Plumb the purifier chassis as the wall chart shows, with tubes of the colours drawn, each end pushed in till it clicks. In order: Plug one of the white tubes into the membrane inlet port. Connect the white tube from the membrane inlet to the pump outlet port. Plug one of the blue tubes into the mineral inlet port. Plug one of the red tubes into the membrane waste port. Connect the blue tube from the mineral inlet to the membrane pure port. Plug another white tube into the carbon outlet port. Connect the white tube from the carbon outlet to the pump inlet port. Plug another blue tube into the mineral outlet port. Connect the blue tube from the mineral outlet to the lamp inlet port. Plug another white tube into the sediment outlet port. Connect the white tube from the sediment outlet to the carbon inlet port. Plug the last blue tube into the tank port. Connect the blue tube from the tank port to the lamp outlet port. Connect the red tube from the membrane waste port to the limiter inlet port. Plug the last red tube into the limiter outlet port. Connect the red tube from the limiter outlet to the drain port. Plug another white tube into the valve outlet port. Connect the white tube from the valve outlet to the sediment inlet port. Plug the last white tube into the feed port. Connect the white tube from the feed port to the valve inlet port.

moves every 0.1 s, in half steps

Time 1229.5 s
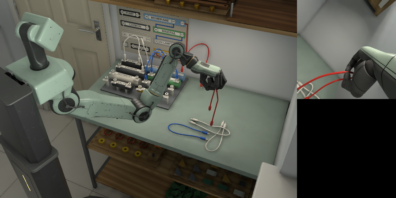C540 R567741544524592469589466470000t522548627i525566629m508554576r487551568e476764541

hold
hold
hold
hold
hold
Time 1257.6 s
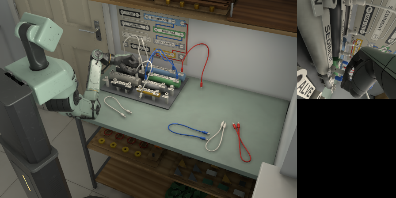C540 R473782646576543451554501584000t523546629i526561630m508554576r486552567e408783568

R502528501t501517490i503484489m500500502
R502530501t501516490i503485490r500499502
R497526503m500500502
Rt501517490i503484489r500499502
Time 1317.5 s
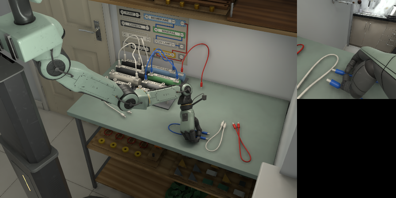C540 R550813535545588485459505409000t523543629i525564631m508552590r487548580e462738535

R501508498t501510495i502491495m500500498r500500498
R500502500t502519490i504484490m500499496r500500496
R500494500t503525485i505479484
R501480498i505480486m500500496r500500496
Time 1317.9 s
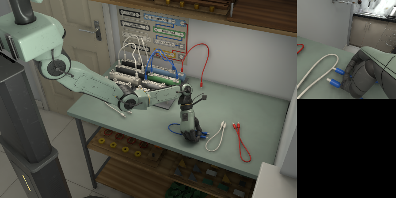C540 R550812536545588485459505409000t523545629i525562629m508551586r487548576e461738535

R499468497t502521488i504483489m500500496r500500497
R498462499t502516491i503487492m500500496r500500497
R500464500t501513494i502490495m500500496r500501497
R502478501m500500496r500501497
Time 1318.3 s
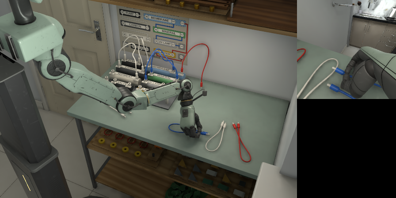C540 R550805535545588485459505409000t523545629i525562630m508552581r487549572e459740533

R500494500t501512494i502490495m500500496r500501497
Rm500500497r500501497
Rt501513493m500501498r500501497
Rr500501498
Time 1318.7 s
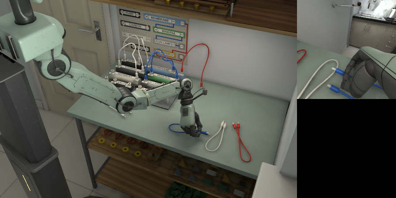C540 R550804535545588485459505409000t523545630i525562630m508552577r487550568e459740533

R500496500i502489494m500502499r500502499
R500482500
R500464500500498500500m500501499
R499450502499490502500
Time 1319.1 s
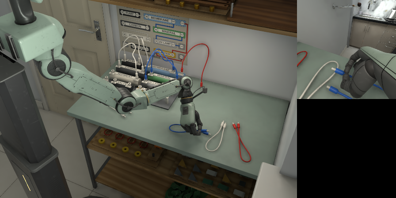C540 R550800535545588485459505409000t524545630i527562631m508554576r487552567e458741533

R496440505500482506500t501515492i501488493
R493434508499476508500t501517490i501486491
R492432510499470508500t502519488i503484489
R494436513499466510500t502521487i504482488
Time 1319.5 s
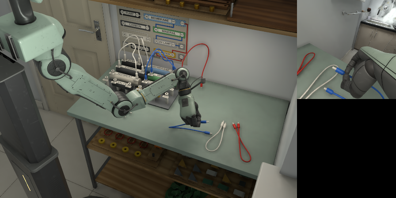C540 R549786537542591493476504403000t523545630i525562630m508554575r487552567e453745531

R493440514497464509500t503524485i505480486
R492446516497464509500t503526483i505479484
R490454518497464509500
R490458518495464509500
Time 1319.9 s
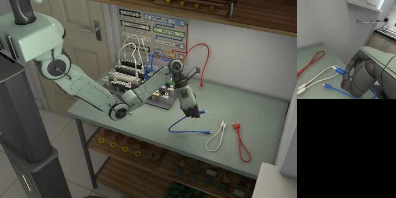C540 R547774541535593502504501400000t523546629i525562630m508554575r487552567e450748530

R490460518495464509500
R492464518493466508500
R492466518493466508500
R491468520493464508500
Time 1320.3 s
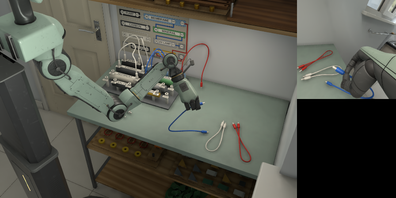C540 R544766545528596506530497405000t523546629i525562630m508554575r487552567e448749530

R491470520493464508500
R489472520491466508500
R489474520491466508500
R491476520491466508500
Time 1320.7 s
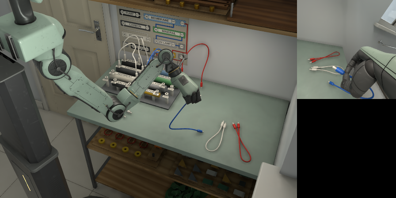C540 R542760550520598506555494417000t523546629i525562630m508554575r487552567e446749530

R492476518492466506500t503524485i505480486
R491478520490464505500i505479485
R489478520490464505500t502521487i504482488r500500499
R489480520490466505500t502520488i504483489
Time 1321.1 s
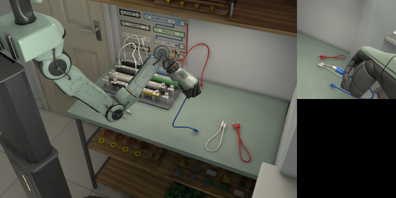C540 R539755554514599503576491435000t523546630i525562630m508554575r487552567e445750530

R490482522490466505500t501516491i503486492m500501499
R490482522488466504500t501515491i503487492m500500499
R490480522488466504500t500513492i502489493
R490482522489466502500
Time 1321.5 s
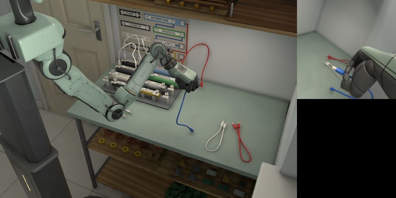C540 R537751559511599497590489458000t524545630i526562631m508554575r487552566e445750531

R491484520489464502500m500500501
R491484520487464502500t500515492i501488493r500500501
R490484522487466502500t500513492i500489493
R490484522487466502500
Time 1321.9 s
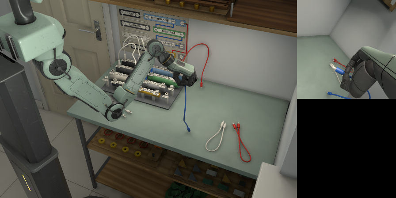C540 R535747563511599490598488485000t524545630i525562631m508554575r487552567e444750532

R490486522487466500500
R490486522487466500500t500515492i501488492
R490486522487466500500t501517490i502486490
R492486523488466498500t500513492i501489493
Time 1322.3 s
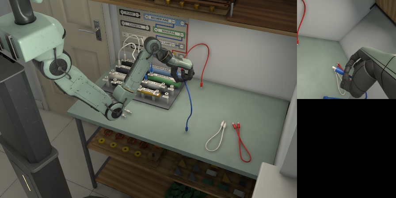C540 R533744568515597483598488513000t524545630i527562631m508554575r487552567e444750533

R492488523488466498500t500516491i501487492
R490490524486466497500t501518489i503484490
R490488524487466495500t502521487i504482488
R490488524487466494500t502523486i504480486
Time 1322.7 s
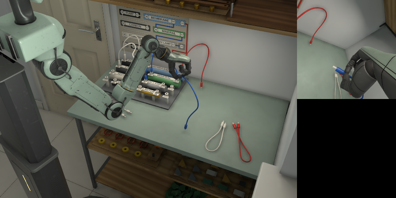C540 R531741573522595478591488539000t524545630i526562630m508554575r487552567e444750533

R490490522487466494500t501520487i503482488
R490490522487466494500t502520488i504483489
R490490522487466494500i504483488
R490490524488466492500t502523485i504481486
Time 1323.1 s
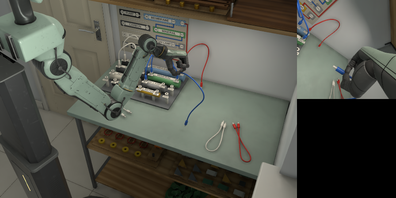C540 R530739578533591475577489563000t524545630i525562630m508554575r487552567e443750533

R490490524488468492500t502525484i505479485
R490490524489468490500t502526483i505478484
R492490525489466488500
R492492525489466488500
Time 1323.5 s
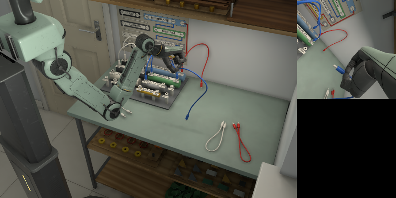C540 R528736583547585477558490581000t524546630i525562630m508554575r487552567e441751533

R490494524491468489500
R490494524492468487500
R490494524491468484500
R490494524491468484500
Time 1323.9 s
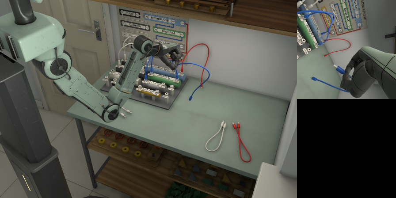C540 R527735589560578484535492593000t524546630i525562630m508554575r487552567e439752532

R490494524491468482500
R490496522494470481500
R490498522494470481500
R490496522494470479500
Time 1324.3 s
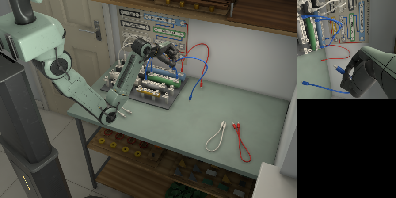C540 R525733595573568495511495599000t524546630i525562631m508554575r487552567e436754530

R490498522495472477500
R490500522495474477500t502525483
R491500520497476478500i505477483
R492504516498478482500
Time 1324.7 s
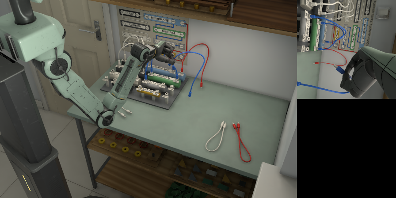C540 R523732600583555509491498600000t524546630i525562631m508554575r487552567e432756526

R496504511499484485500
R496508511499490489500t501522486i504480486r500500499
R496512511500494494500t500518489i503484489m500501498r500501498
Rt500514492i503488493
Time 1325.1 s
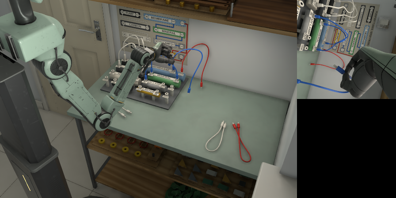C540 R523734603587547516482500598000t524546630i526562631m508555575r487553566e430758524

Rt500513492i502488493m500500499
R498500499m500499501r500499501
hold
hold
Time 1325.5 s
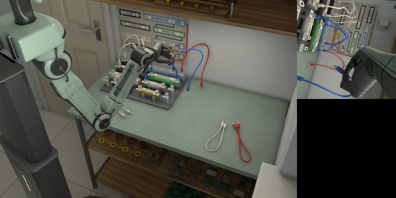C540 R522734603587547516482500598000t524545630i526563631m508554575r487552567e429758524

Rm500500501
hold
hold
hold
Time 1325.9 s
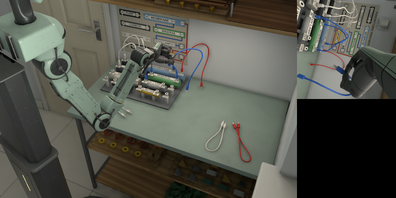C540 R522734603587547516482500598000t524545630i526563631m508554575r487552567e429758524

hold
hold
hold
hold
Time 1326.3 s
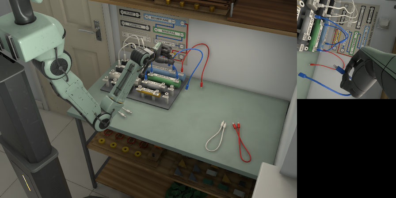C540 R522734603587547516482500598000t524545630i526563631m508554576r487552567e429758524

hold
hold
hold
hold
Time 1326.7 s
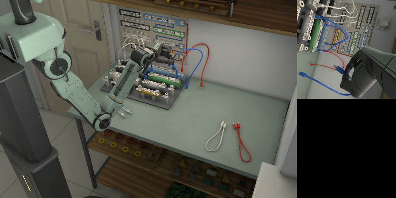C540 R522734603587547516482500598000t524545630i526563631m508554576r487552567e429758524

hold
hold
hold
hold
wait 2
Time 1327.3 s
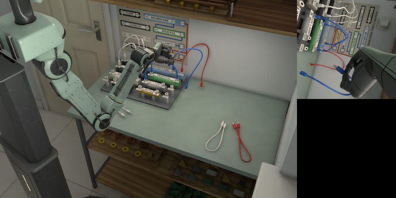C540 R522734603587547516482500598000t524545630i526563631m508554576r487552567e429758524

hold
hold
hold
hold
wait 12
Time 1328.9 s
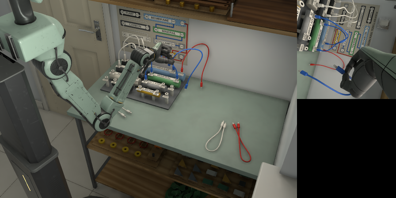C540 R522734603587547516482500598000t525545630i526563631m508554576r487552567e429758524

hold
hold
hold
hold
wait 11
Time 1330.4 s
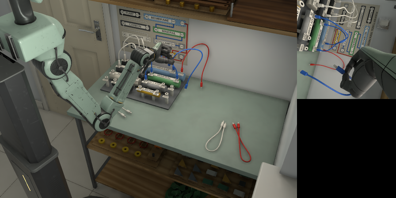C540 R522734603587547516482500598000t525545630i526563631m508554576r487552567e429758524

hold
hold
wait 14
R501502503501504498500
R502506507501512498500
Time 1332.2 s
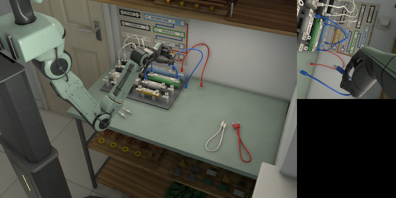C540 R523734603587547514484500599000t525545630i526563631m508554576r487552567e429758524

R501508509499518497500
R501510511499520496500
R502514511499524496500t500516491i503486491
R504518514500528494500t500518489i503484489
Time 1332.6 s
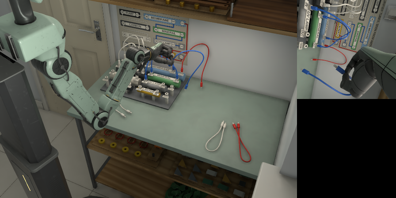C540 R523737605589545499501501600000t524545630i525563631m508554576r487552567e426758526

R504520518500530494500t501520487i504482487
R504524518500530494500t501523486i504480486
R506526521498530493500t502525484i505478484
R505534523498532493500t502525483i505477483
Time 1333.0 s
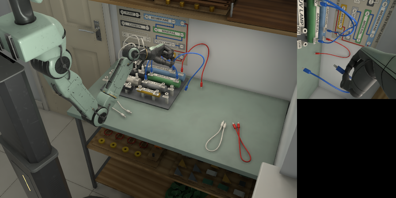C540 R525743608589541477525501597000t525546630i525562631m508554576r487552567e424757531

R506544525500530494500t502525483
R506556525498526495500
R506564525495518496500
R504568525494506498500
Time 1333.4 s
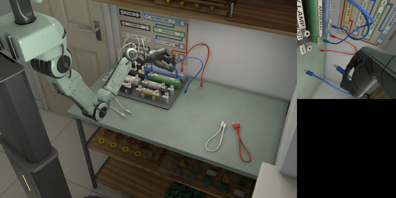C540 R526755613585537462541502591000t525546630i525562631m508554576r487552567e424755537

R504572525490492499500
R505568527485482501500
R506560525482478502500
R507550522482478502500
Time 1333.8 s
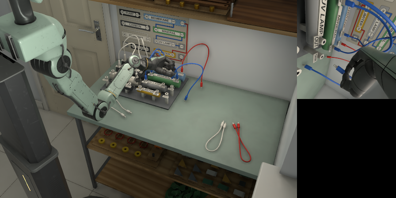C540 R527769619589533468529513595000t525546630i525562631m508554576r487552567e424755537

R507542517485480501500
R506532515487482500500
R503524510489486501500t502524484i505479484
R502516505493490502500t501520488i504482488m500500499r500501499
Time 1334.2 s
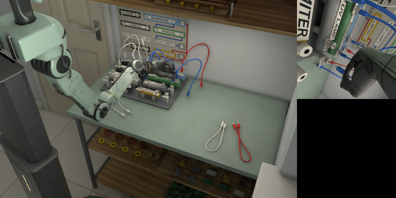C540 R528776623592530475518522596000t525546630i525562631m508554576r487552567e425755537

R501508503t500516491i503486491m500501498
Rt499513493i502488493
Rm499500500
Rm500499501r500499501
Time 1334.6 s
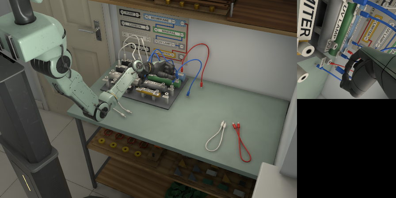C540 R529776623592531477517523596000t525545630i528562631m508555574r487553566e425755537

Rt499513492
hold
Rm500500501
hold
R500500500498500499500
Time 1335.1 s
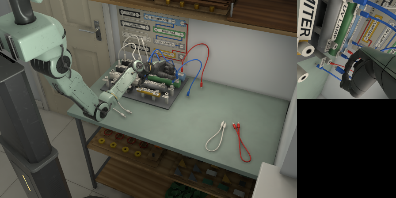C540 R529776623592531476517523596000t526545630i528562631m508554575r487552567e425755537

hold
hold
hold
hold
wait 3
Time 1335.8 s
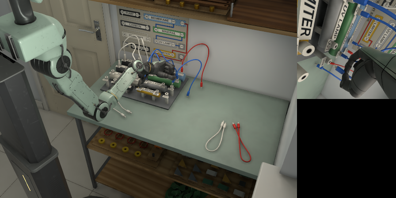C540 R529776623592530476517523596000t526545630i528562631m508554576r487552567e425755537

hold
hold
hold
hold
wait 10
